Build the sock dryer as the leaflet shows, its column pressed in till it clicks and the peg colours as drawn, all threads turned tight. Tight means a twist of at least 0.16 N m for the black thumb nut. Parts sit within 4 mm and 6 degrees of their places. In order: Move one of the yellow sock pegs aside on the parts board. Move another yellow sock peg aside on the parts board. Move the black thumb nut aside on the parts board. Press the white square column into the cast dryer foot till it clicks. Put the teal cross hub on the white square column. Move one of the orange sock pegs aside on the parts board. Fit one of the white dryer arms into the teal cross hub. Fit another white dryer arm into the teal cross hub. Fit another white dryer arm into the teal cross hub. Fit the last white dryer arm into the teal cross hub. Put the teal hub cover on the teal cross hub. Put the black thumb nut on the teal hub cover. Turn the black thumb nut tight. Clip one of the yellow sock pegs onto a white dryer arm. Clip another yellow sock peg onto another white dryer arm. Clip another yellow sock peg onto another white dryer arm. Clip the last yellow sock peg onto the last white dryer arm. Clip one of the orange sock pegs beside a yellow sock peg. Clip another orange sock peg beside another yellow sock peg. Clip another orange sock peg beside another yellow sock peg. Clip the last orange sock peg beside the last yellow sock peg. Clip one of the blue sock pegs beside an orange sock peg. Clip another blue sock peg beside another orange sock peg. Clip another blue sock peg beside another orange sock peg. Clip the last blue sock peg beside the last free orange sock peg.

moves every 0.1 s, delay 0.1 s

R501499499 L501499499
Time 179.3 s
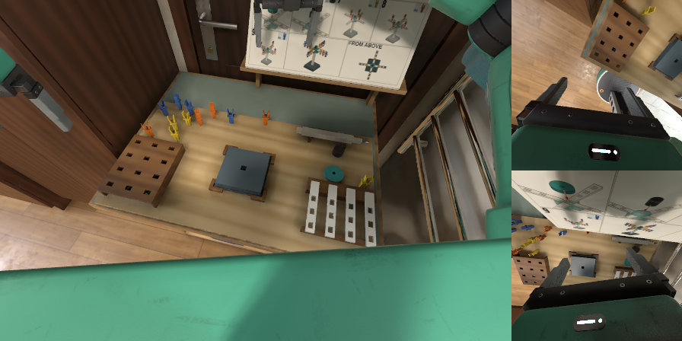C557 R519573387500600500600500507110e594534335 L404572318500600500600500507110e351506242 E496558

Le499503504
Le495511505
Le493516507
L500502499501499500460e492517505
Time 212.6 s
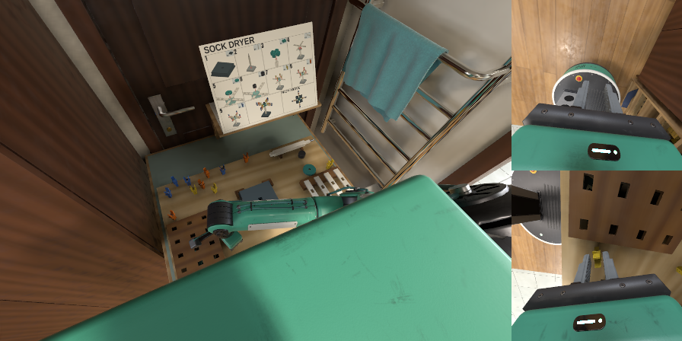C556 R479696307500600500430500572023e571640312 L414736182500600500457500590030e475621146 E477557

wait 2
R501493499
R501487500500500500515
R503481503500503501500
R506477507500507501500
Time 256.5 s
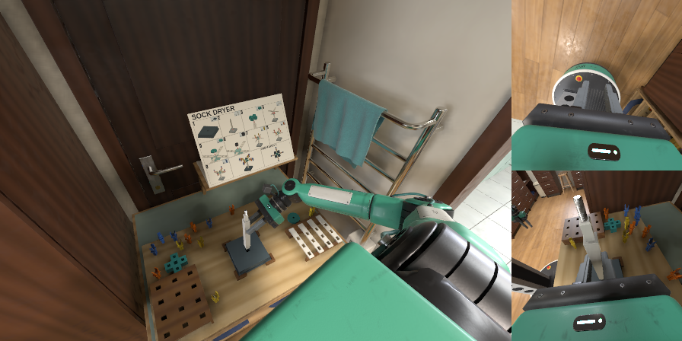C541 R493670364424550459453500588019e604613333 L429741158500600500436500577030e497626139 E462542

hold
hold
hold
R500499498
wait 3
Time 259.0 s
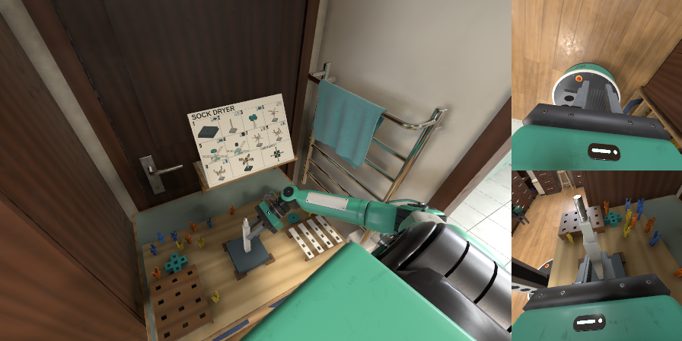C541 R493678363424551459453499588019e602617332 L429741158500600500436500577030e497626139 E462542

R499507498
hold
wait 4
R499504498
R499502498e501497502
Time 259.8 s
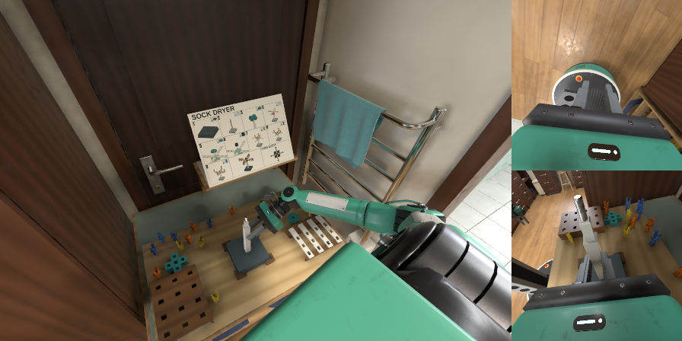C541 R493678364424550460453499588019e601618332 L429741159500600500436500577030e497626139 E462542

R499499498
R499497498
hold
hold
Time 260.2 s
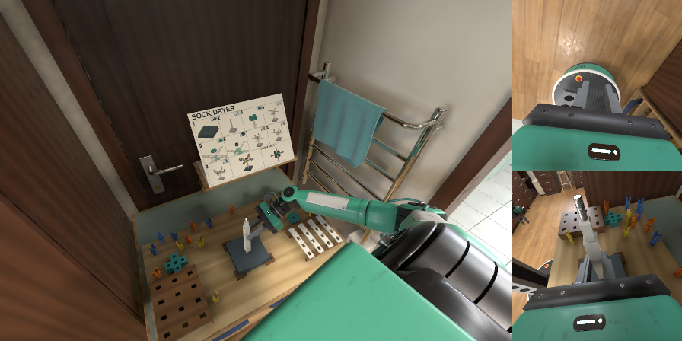C541 R493678363424550460453499588019e602617332 L429741158500600500436500577030e497626138 E462542

hold
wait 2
R499497498500500500517
hold
R499498499
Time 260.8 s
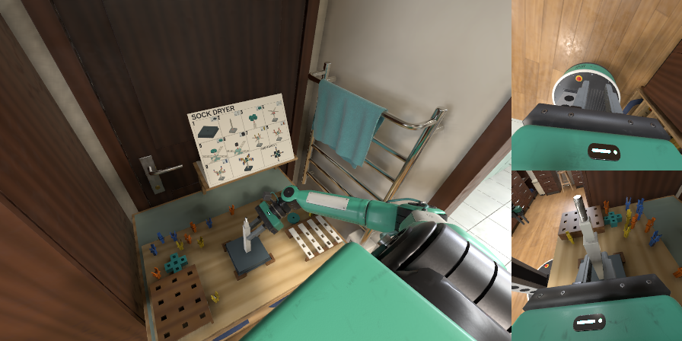C541 R493678363424550459453499588029e602617332 L429741158500600500436500577030e497626138 E462542

hold
hold
hold
hold
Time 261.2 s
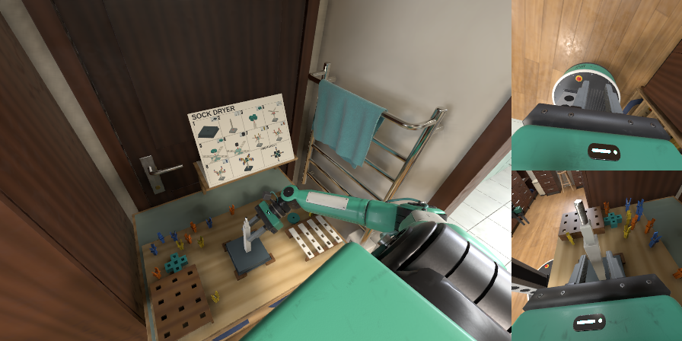C541 R492678363424550459453499588036e602617332 L429741158500600500436500577030e497626139 E462542

R505495501
R512491505
R519485509501500499500
R522479511501500498506
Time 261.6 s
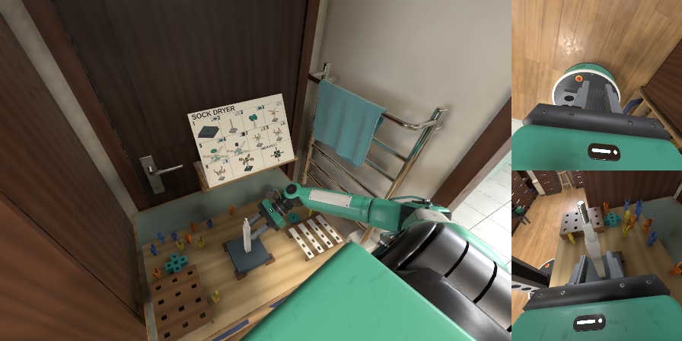C541 R496675365424551460453499588036e604615332 L429741158500600500436500577030e498626139 E462542

R514470508502500496500
R502463503503500494500
R490455499504500491500
R482449496506500489500
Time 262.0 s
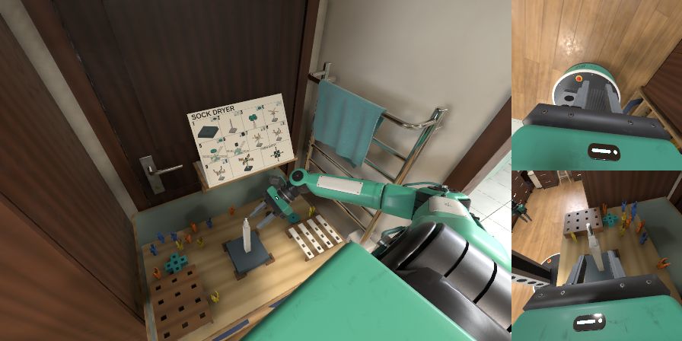C541 R500662368428557462453499588042e609605335 L429741158500600500436500577030e497626139 E462542

R476450495507500488500
R471457493506499487500
R461471491506499487500
R452484489506500488500
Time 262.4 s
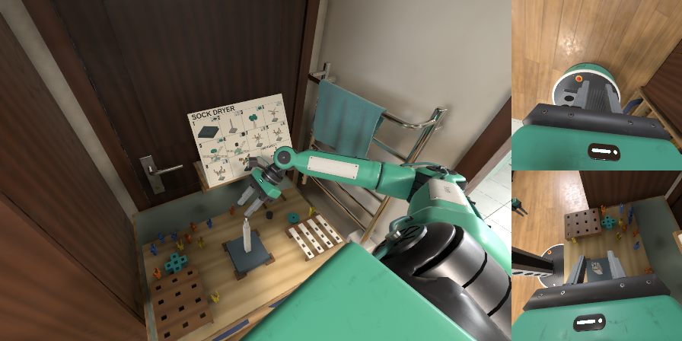C541 R491645366438571467453499588042e607596343 L429741158500600500436500577030e497626139 E462542

R445494487507500488500
R443500486507500487500
R445508486507500487500
R450516487507500487500
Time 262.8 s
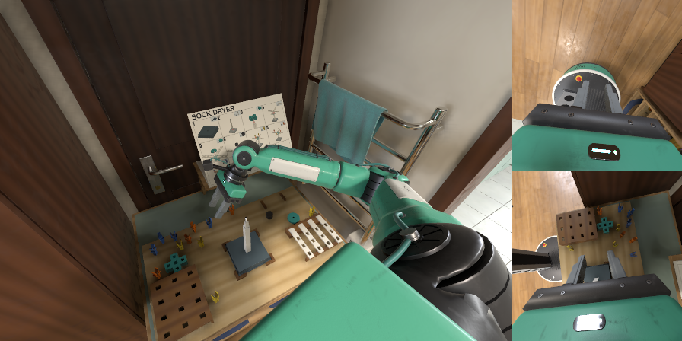C541 R466642361455586476452500588042e584605352 L429741158500600500436500577030e498626139 E462542

R459530489507500488500
R467541491507500488500
R472550492507500487500
R474553494507500487500e453513495
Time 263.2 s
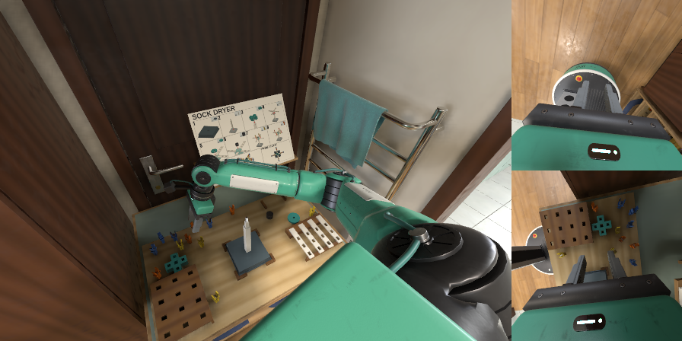C541 R451654358470594484452500588042e559612356 L429741158500600500436500577030e498626139 E462542

R474556494507501488500e453513492
R475555494507501488500
R477551493507500489500
R480544494506500490500
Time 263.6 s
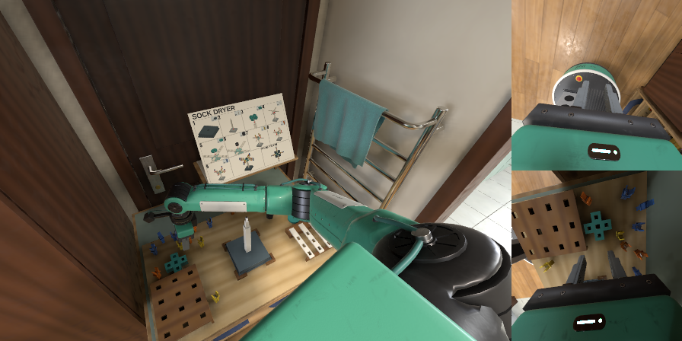C541 R438680355490599494453500588042e538617352 L430740158500600500436500577030e498626139 E462542

R486532496504500493500
R493520497503500496500
R498509499502500498500
hold
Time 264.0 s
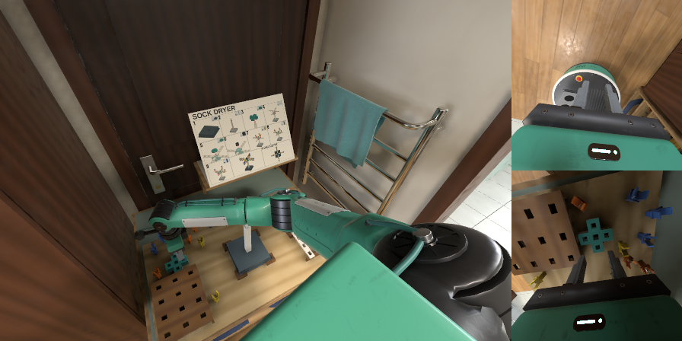C541 R433692354500600500453500588042e524621346 L430741158500600500436500577030e499626139 E462542

hold
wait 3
R501499500
R502499500
hold
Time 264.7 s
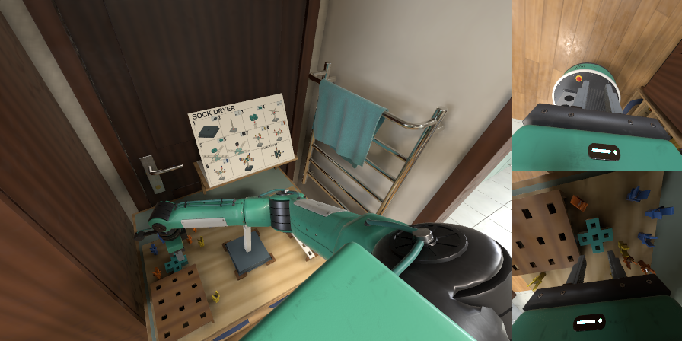C541 R433692354500600500453500588042e523621346 L430741158500600500436500577030e498626139 E462542

hold
hold
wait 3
R501505500
R501510500
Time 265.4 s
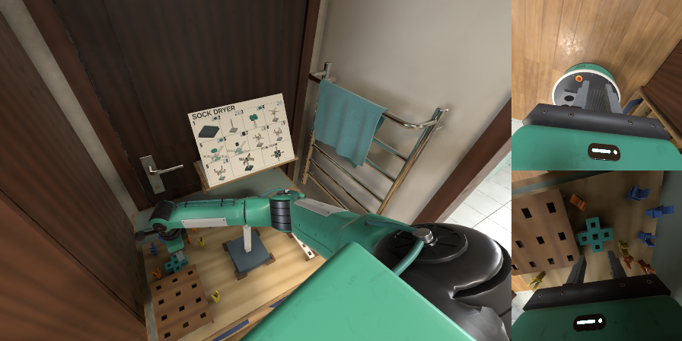C541 R433692354500600500453500588042e524621346 L430741158500600500436500577030e498626139 E462542

R501517501
R501523501
R501532501
R501534500
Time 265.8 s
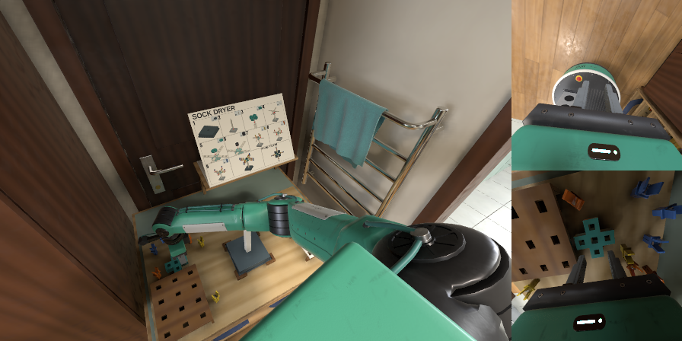C541 R433701355500600500453500588042e522623344 L430741158500600500436500577030e498626139 E462542

R501523499
hold
hold
R501498500500500500474
